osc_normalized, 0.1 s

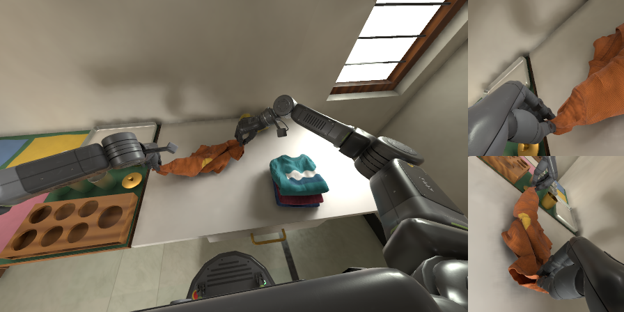R 544 -113 911, 9 18 -98, 15 97 19, 0, tips 15 42 124, 22 51 126, 3 48 126, -12 47 122, -27 49 109. L 467 221 911, -2 8 -100, -99 -10 1, 0, tips 15 -39 125, 22 -52 126, 2 -49 125, -12 -47 122, -28 -49 110. Base. Head -8 48. Camera 89 -11 1383, 63 -9 -77, -14 -99 1

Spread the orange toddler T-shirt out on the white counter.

[0.001, -0.016, 0.030, 0.003, -0.010, -0.025, 1.00, 0.000, 0.000, 0.000, 0.000, 0.000, 0.000, 0.000, 0.000, 0.000, 0.000, 0.000, 0.000, 0.000, 0.000, 0.000, 0.014, 0.003, 0.030, 0.023, -0.017, -0.040, 1.00, 0.000, 0.000, 0.000, 0.000, 0.000, 0.000, 0.000, 0.000, 0.000, 0.000, 0.000, 0.000, 0.000, 0.000, 0.000, 0.000, 0.000, 0.000, 0.000, 0.000]
